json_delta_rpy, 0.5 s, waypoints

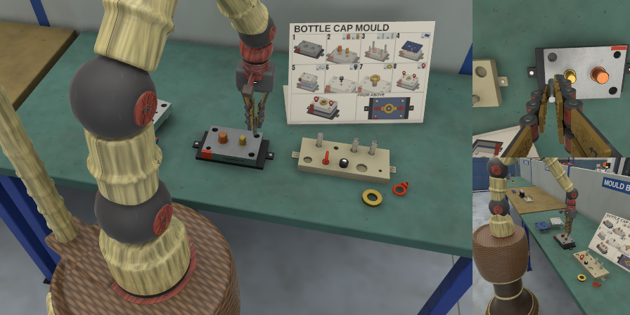R 506 72 1001, 0 -1 -100, -40 92 -1, 9. Base. Camera -203 -402 1807, 53 40 -75, 59 -81 -2

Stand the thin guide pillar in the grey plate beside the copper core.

{"arm": {"position": {"x": -73.5, "y": 93.4, "z": -16.3}, "rotation": {"roll": 0.5, "pitch": 0.3, "yaw": 0.0}, "grip": 0.00}, "base": {"forward": 0.2, "left": -0.1, "turn_left": 0.0}}
